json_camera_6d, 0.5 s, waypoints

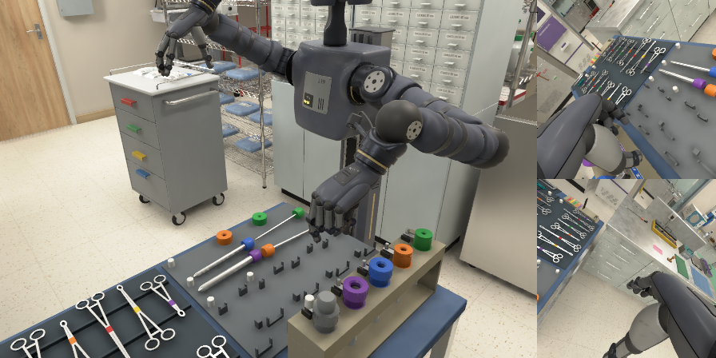R -197 -274 960, 3 89 46, -83 28 -49, 96, tips 15 -12 123, 21 106 124, 4 106 125, -13 107 122, -28 104 102. L 115 95 704, 3 89 46, 93 -19 31, 28, tips 15 -17 125, 15 -76 126, 6 -44 74, -10 -40 66, -21 -39 59. Base. Camera 590, -3 -89 -46
{"right": {"position": [-0.197, -0.274, 0.960], "rotation": [0.564, 0.368, -0.740, -0.826, 0.282, -0.489], "gripper": 0.096, "thumb": [0.015, -0.012, 0.123], "index": [0.021, 0.106, 0.124], "middle": [0.004, 0.106, 0.125], "ring": [-0.013, 0.107, 0.122], "little": [-0.028, 0.104, 0.102]}, "left": {"position": [0.115, 0.095, 0.704], "rotation": [-0.368, -0.419, 0.830, 0.929, -0.194, 0.314], "gripper": 0.028, "thumb": [0.015, -0.017, 0.125], "index": [0.015, -0.076, 0.126], "middle": [0.006, -0.044, 0.074], "ring": [-0.010, -0.040, 0.066], "little": [-0.021, -0.039, 0.059]}, "base": [0.000, 0.000, 0.000]}

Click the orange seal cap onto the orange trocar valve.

{"right": {"position": [-0.197, -0.273, 0.959], "rotation": [0.564, 0.367, -0.740, -0.825, 0.283, -0.489], "gripper": 0.096, "thumb": [0.015, -0.012, 0.123], "index": [0.021, 0.106, 0.124], "middle": [0.004, 0.106, 0.125], "ring": [-0.013, 0.107, 0.122], "little": [-0.028, 0.104, 0.102]}, "left": {"position": [-0.028, 0.090, 0.849], "rotation": [-0.367, -0.422, 0.829, 0.930, -0.191, 0.315], "gripper": 0.030, "thumb": [0.015, -0.016, 0.125], "index": [0.015, -0.078, 0.126], "middle": [0.006, -0.043, 0.075], "ring": [-0.010, -0.041, 0.066], "little": [-0.021, -0.039, 0.060]}, "base": [0.000, 0.000, 0.000]}
